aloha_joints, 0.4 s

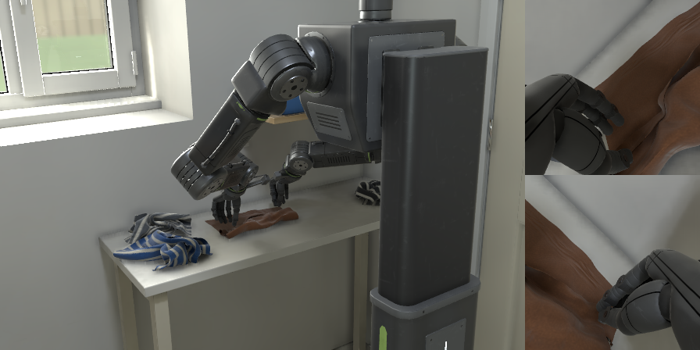R joints 33 21 -58 78 5 -56 57, 571 -99 842, 7 0 -100, 100 0 7, 0, tips 12 37 104, 18 44 106, 3 42 106, -11 42 102, -23 44 92. L joints 38 22 -68 80 11 -61 64, 545 80 834, -2 1 -100, -100 -1 2, 23, tips 11 -21 104, 19 -57 106, 3 -57 105, -10 -58 102, -23 -59 92. Torso joints 852. Base. Camera -798 792 1420, 82 -50 -29, -53 -85 -3
[0.663, 0.387, -1.188, 1.388, 0.198, -1.058, 1.114, 0.29, 0.011, -0.021, 0.104, 0.019, -0.057, 0.106, 0.003, -0.057, 0.105, -0.010, -0.058, 0.102, -0.023, -0.059, 0.092, 0.575, 0.372, -1.008, 1.366, 0.085, -0.976, 0.998, 0.00, 0.012, 0.037, 0.104, 0.018, 0.044, 0.106, 0.003, 0.042, 0.106, -0.011, 0.042, 0.102, -0.023, 0.044, 0.092, 0.852, 0.000, 0.000, 0.000]

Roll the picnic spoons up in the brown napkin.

[0.673, 0.377, -1.184, 1.368, 0.239, -1.062, 1.090, 0.43, 0.012, -0.016, 0.104, 0.018, -0.063, 0.105, 0.003, -0.063, 0.106, -0.010, -0.063, 0.102, -0.023, -0.065, 0.092, 0.575, 0.372, -1.008, 1.366, 0.085, -0.977, 0.998, 0.00, 0.013, 0.041, 0.103, 0.018, 0.041, 0.105, 0.003, 0.041, 0.105, -0.010, 0.043, 0.102, -0.023, 0.043, 0.092, 0.852, 0.000, 0.000, 0.000]
